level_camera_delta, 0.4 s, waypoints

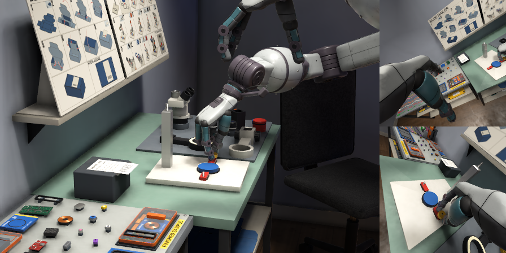R 75 613 1735, 0 100 0, -90 0 -43, 0, tips 6 45 153, 38 71 155, 9 55 88. L 151 236 1269, 0 100 0, 98 0 -22, 119, tips 22 14 152, 30 -130 154, 6 -130 154. Base. Camera 662, 0 30 96, 100 -1 0

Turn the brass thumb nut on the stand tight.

R500500500t513501499i491498498m500500500 B500500500
